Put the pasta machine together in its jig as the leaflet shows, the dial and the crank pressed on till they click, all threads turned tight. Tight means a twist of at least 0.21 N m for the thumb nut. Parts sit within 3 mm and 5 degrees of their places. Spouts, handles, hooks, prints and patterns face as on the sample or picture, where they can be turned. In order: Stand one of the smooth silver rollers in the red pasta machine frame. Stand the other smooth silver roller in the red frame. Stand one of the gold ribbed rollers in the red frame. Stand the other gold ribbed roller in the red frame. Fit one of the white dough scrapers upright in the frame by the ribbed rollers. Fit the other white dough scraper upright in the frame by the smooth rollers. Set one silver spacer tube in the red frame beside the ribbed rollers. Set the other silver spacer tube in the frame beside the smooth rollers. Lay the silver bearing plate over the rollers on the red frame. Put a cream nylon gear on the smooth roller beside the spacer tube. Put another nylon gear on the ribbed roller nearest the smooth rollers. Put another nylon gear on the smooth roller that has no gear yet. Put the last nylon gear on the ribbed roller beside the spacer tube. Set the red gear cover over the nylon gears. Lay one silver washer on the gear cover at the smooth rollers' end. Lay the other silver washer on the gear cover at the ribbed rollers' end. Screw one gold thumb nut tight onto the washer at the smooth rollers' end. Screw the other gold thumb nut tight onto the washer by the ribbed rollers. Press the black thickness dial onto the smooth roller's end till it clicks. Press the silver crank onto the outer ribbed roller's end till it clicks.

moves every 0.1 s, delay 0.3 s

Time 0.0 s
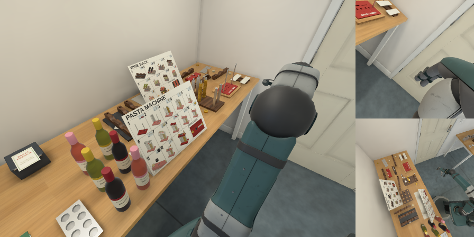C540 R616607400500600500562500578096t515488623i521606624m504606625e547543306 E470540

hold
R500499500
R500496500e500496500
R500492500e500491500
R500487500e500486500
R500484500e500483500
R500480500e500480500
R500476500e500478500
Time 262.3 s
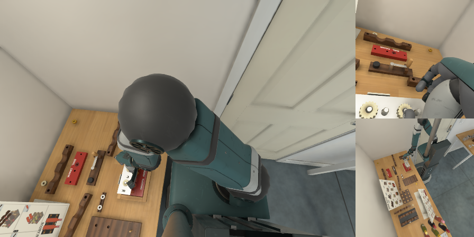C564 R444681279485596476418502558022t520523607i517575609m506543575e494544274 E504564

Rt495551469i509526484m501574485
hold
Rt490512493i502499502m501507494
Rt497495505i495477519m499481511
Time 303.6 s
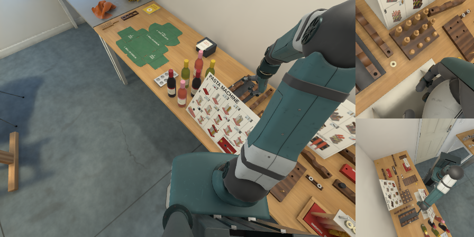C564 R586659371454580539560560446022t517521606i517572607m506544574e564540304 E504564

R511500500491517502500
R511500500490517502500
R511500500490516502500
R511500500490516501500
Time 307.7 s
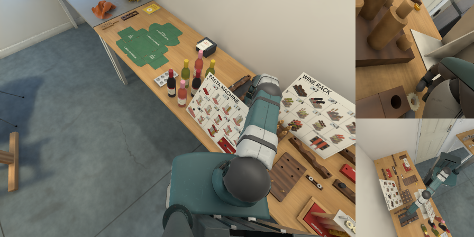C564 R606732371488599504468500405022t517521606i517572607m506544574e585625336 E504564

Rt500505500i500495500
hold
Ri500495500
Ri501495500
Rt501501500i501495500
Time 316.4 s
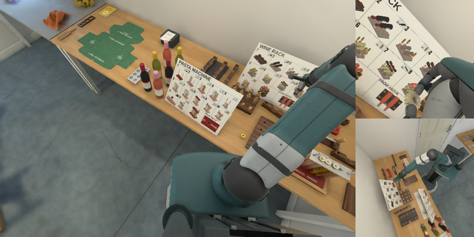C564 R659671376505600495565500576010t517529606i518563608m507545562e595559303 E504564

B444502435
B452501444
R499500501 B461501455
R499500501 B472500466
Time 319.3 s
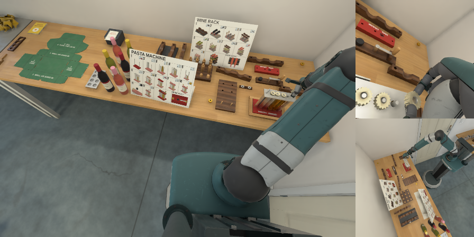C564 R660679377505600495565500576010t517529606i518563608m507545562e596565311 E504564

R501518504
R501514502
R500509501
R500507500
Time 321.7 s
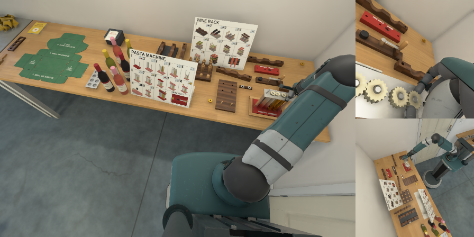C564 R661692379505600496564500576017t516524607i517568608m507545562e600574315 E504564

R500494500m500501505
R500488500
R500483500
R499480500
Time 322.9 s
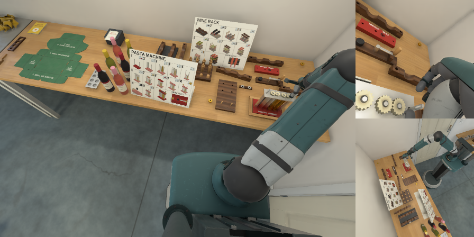C564 R661681379505600496564500576022t516521606i517573608m507544574e597567312 E504564

R487504502504506504500
R487506502504507505500
R490512502503505504500
R493519502502504502500
R496521501501502501500
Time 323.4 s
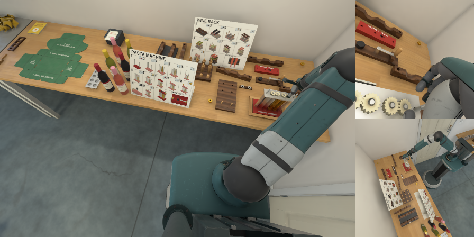C564 R657682380501600500569500572022t516521606i517573608m507544574e596567313 E504564

R498518500
R499510500500500500500
R500504500
hold
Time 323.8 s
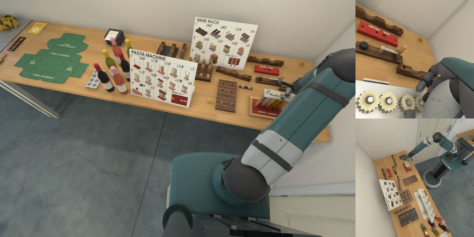C564 R654689380498600502573500569022t516521606i517573608m507544574e598571315 E504564

hold
Rt501505500i501495500
hold
Ri501495500
Ri500495500
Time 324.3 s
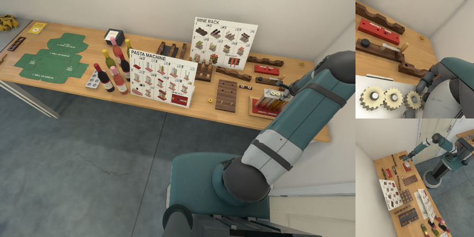C564 R654691380498600502573500569022t516521606i517572608m507544574e598572316 E504564

Rt500501500i500495500
Rt500502500i500495500
Rt500503500
Rt500500499i500498499
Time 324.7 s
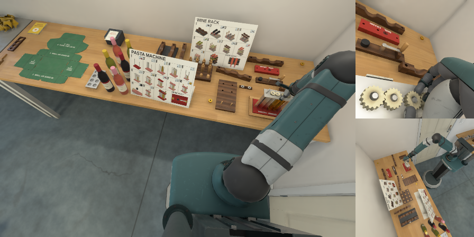C564 R654691381498600502573500569013t517526607i517565608m507544574e598572315 E504564

Rt500502498i501497497m500500497
Rt500504498i501495497
Ri501496498m500500497
Rt501504499i501495499m500500497
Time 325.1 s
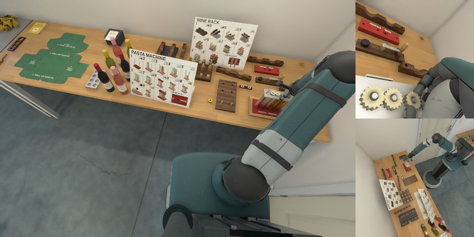C564 R654691381498600502573500569012t517527606i518563608m507544573e598572315 E504564

Ri501494498m500500497
Rt500504498m500500497
Rm500500497
Ri501493497m500500497
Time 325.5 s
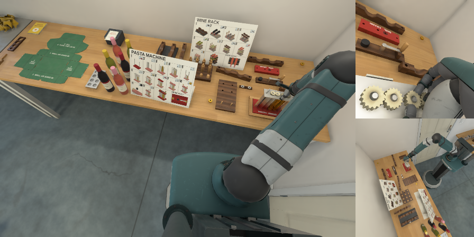C564 R654691381498600502573500569010t518529606i518563608m507544569e598572316 E504564

R500500500499497498500m500500497
R500500501498495497500
R499500501497493496500m500501498
R499500501496492496500
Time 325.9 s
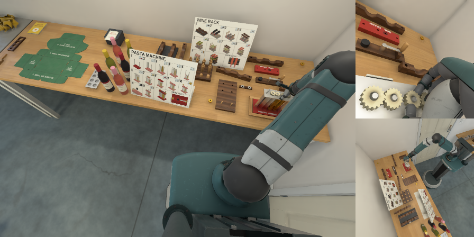C564 R655691380498600502572500570010t518529606i518563608m507544565e598572316 E504564

R500500500496493496500
R500500500497494497500
hold
hold
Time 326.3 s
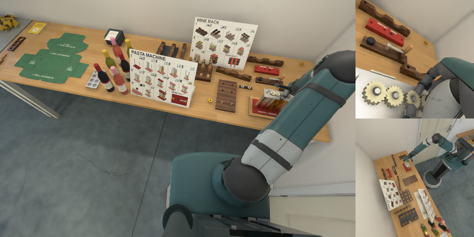C564 R655691381504600497564500577010t518529606i518563608m507545563e597572316 E504564

hold
Rt500502499i501497499
Rt501500500i500499500
Rt500498500i500502500
Rt499495501i499504499
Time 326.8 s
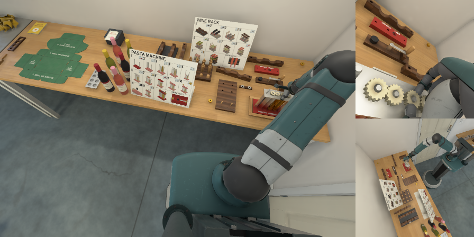C564 R655691381506600496562500579010t518529606i518563608m507545563e597572316 E504564

Rt498491500i499509499m500499503
Rm500499506
Rt499497499i499504500m500500506
Rm500500506
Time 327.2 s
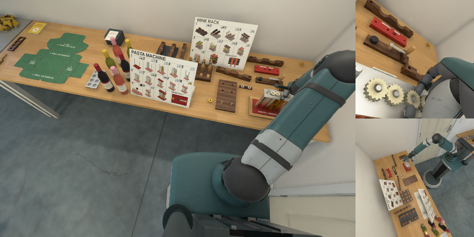C564 R655691381505600496562500579016t518525607i517567608m507545563e597572316 E504564

R500496500t500501500m500500505
R500491500
R500485500
R500481500m500500501
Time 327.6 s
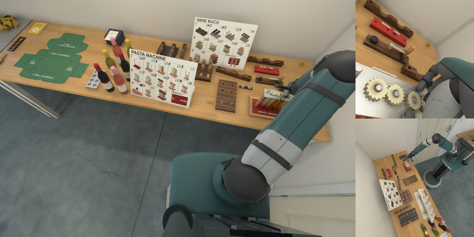C564 R655691381505600496562500579023t516521606i516573608m507544571e597571316 E504564

R500481500
R500482500
R500488500
R500494500
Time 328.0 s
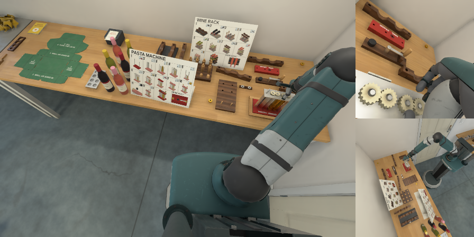C564 R655685381506600496562500579022t516521606i516573608m507544574e595567314 E504564

hold
hold
hold
Rt501498504i500503506m499500505
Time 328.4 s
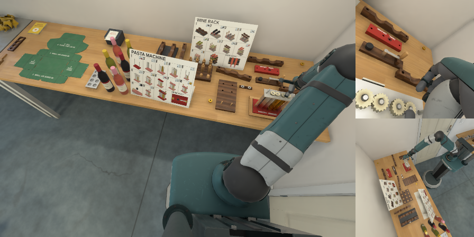C564 R655681381505600496562500579022t516521606i516573608m507544574e595565313 E504564

Rt501490513i501513515m499504522
Rt502478517i503525516m498526543
Rt498472511i505527508m499551543
Rt499479504i506514502m499554526
Rt498490499i505507499m503534506
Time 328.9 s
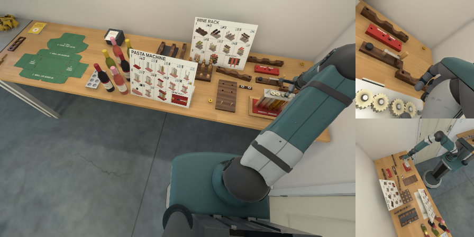C564 R655681381505600496562500579044t518510620i517589623m505549600e595565313 E504564

Rt499496499m502517500
hold
hold
R495493500500499500500t500503501i500497501m500498500
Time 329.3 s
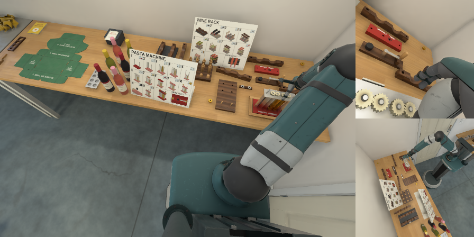C564 R655681381505600496562500579096t516490623i524606624m506603625e595565313 E504564

R488487500500498500500t500516501i500485501m500488499
R476488499500496500500
R465496499499494500500t500511500i500489500m500489500
R454500499499493500500t500501500i500501500m500497500
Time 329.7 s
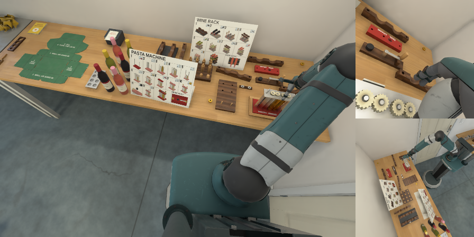C564 R652678381506600496561500579092t515494624i524600626m506601625e593562312 E504564

R447501499500491499500t500507500i500496500m500494500
R442501499500490499500t500503500i500499500m500499500
R441501499499490500500t500506500i500497500m500498500
R441502500499490500500t500498500m500498500
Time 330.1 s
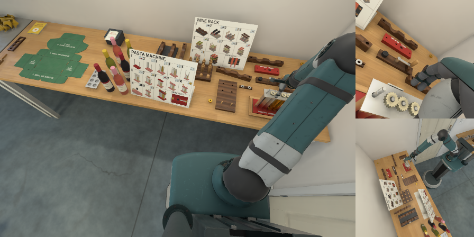C564 R635677380507600496553500585071t516505625i524591626m506591625e585556312 E504564

R441501500500489500500
R441501498500489500500
R441501497499488500500
R441501496499488500500
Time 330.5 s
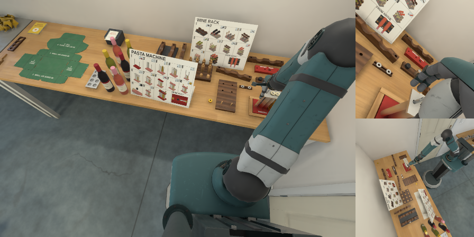C564 R612678380509600497539499592066t515507625i524588626m506589625e575550313 E504564

R441501496500488500500
R441501494500487500500
R441501492499487500500
R441501491499487500500
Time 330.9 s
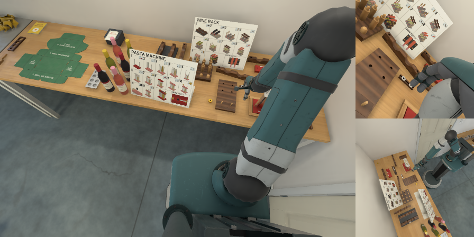C564 R588678378510599498523499597067t515506625i524588626m506588625e566547313 E504564

R441501490500486500500
R441501489500486500500
R441501487500485500500
R442501486500485500500
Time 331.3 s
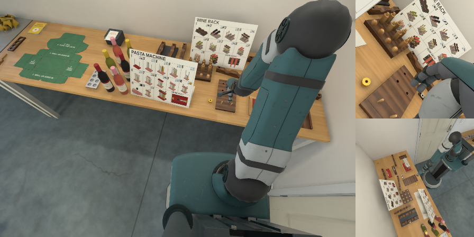C564 R565678374511599500504500600067t515506625i524588626m506588625e555544313 E504564

R442501485500485500500
R442501484500484500500
R442501483500484500500
R442501483500484500500
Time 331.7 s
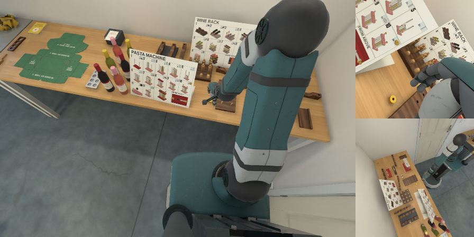C564 R542679369512599502483500599067t515506625i524588626m506588625e545543312 E504564

R442501482500483500500
R442501482500483500500
R442501482500484500500
R443501483500484500500
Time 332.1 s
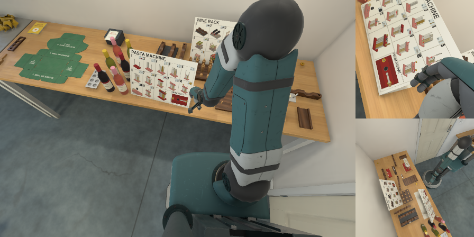C564 R520679362512599505460500592067t515506625i524588626m506588625e534542309 E504564

R446501484500485500500
R456501486500488500500
R468501489500492500500
R482500494500496501500
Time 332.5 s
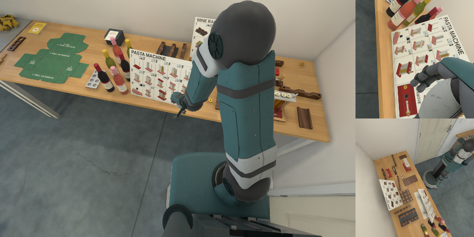C564 R498679356512599508440500580067t515506625i524588626m506588625e524543307 E504564

hold
hold
R499500500500500500500
hold
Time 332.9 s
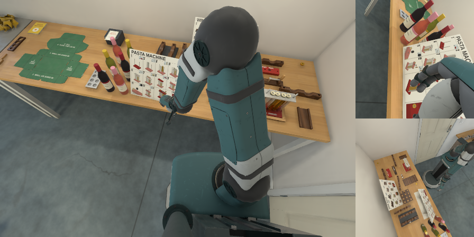C564 R490679353511599509434500576067t515506625i524588626m506588625e520543305 E504564

R500500500 B501500497
B503500491
B506500483
B509500475
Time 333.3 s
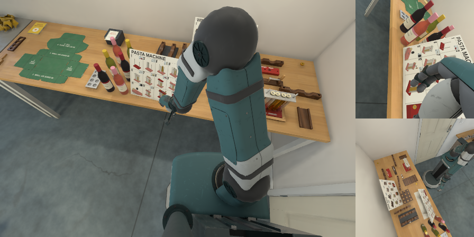C564 R489679353511599509434500575067t515506625i524588626m506588625e519543305 E504564

R501500501 B511500468
B513500462
B515499456
B518499450
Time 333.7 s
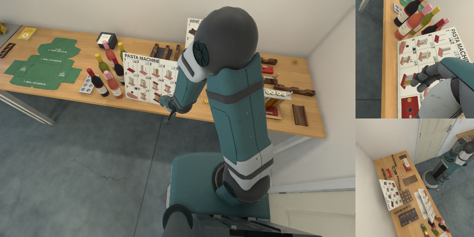C564 R490679353511599509434500575067t515506625i524588626m506588625e520543305 E504564

B520499444
B521499439
R501500500 B522499433
B524498428
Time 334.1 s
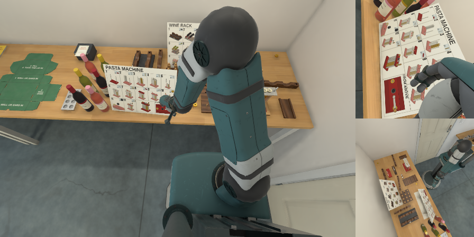C564 R490679353511599509434500576067t515506625i524588626m506588625e520543305 E504564

B526498424
B527498421
R501500501 B528498419
B529498415
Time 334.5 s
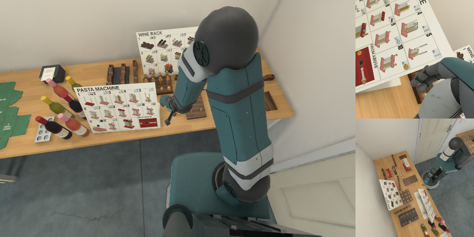C564 R490679353511599509434500576067t515506625i524588626m506588625e520543305 E504564

B529498413
B529497412
B530497411
B530497413
